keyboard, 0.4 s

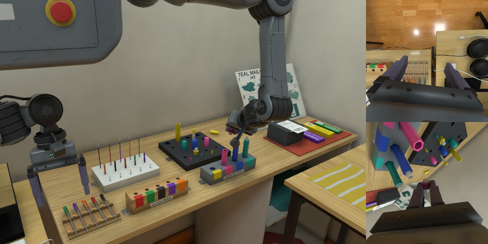R 190 462 996, -19 59 78, -93 -37 5, 19. L -275 454 588, 15 97 -19, -93 7 -37, 94. Base. Camera 624, 1 40 92, 100 -2 0

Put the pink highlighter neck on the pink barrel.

R> a10 r3 s16 i8 q2 l3 x10
